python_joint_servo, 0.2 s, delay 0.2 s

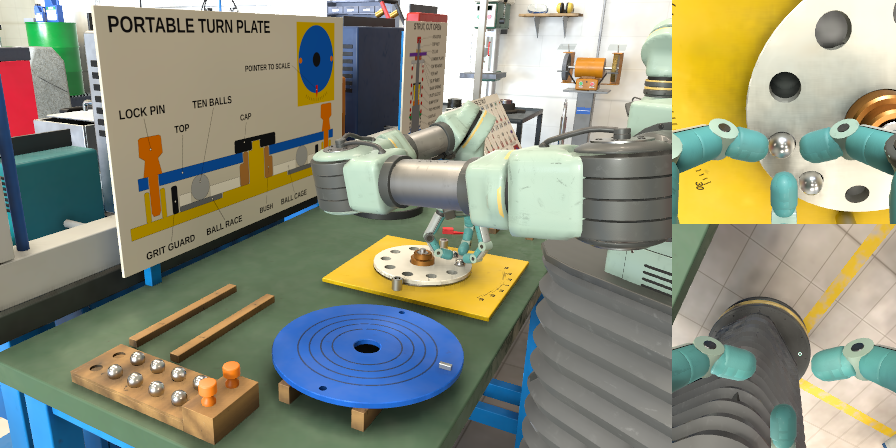R joints 119 68 -97 129 -111 122 -14, 342 -315 169, 0 0 -100, -83 -56 0, 40, tips 0 -28 133, 24 14 133, -24 13 133. L joints 82 22 -79 108 -138 123 105, 444 50 35, 0 -1 -100, 46 89 0, 24, tips 0 20 132, 18 -10 133, -17 -10 132. Torso joints 291. Base. Camera -299 743 424, 82 -48 -31, -50 -87 1
right.servo_j([2.082, 1.181, -1.687, 2.253, -1.931, 2.135, -0.241])
right.gripper.move(0.040)
right.move_thumb(0.000, -0.028, 0.133)
right.move_index(0.024, 0.014, 0.133)
right.move_middle(-0.024, 0.013, 0.133)
left.servo_j([1.425, 0.377, -1.386, 1.887, -2.408, 2.147, 1.835])
left.gripper.move(0.024)
left.move_thumb(0.000, 0.020, 0.132)
left.move_index(0.018, -0.010, 0.133)
left.move_middle(-0.017, -0.010, 0.132)
torso.move(0.291)
base.move(0.000, 0.000, 0.000)

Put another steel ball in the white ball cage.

right.servo_j([2.082, 1.180, -1.687, 2.253, -1.930, 2.135, -0.239])
right.move_thumb(0.000, -0.029, 0.132)
right.move_middle(-0.025, 0.014, 0.133)
left.servo_j([1.473, 0.587, -1.359, 2.001, -2.336, 2.164, 1.739])
left.move_index(0.018, -0.010, 0.132)
left.move_middle(-0.017, -0.009, 0.132)
